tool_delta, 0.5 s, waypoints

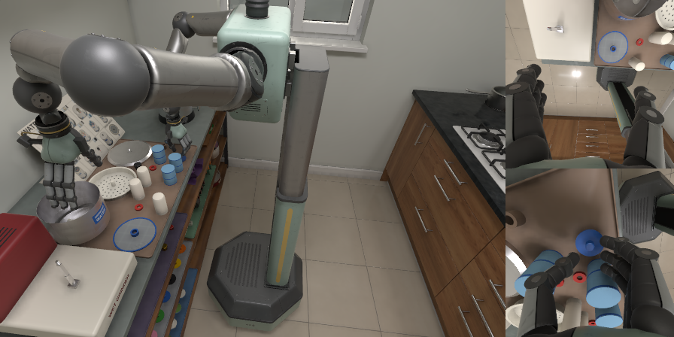R -316 819 1056, 0 100 0, 96 0 -28, 29, tips 0 -24 145, 23 23 146, 0 23 147, -23 23 146. L -407 502 513, 0 100 0, 12 0 99, 126, tips 0 76 145, 23 -74 147, 0 -74 147, -23 -74 147. Base. Camera 1723, 2 66 75, 100 -3 0

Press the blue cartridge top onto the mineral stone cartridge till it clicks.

R499501532t500500500i500500500m500500500r500500500 L500500500 B500500500
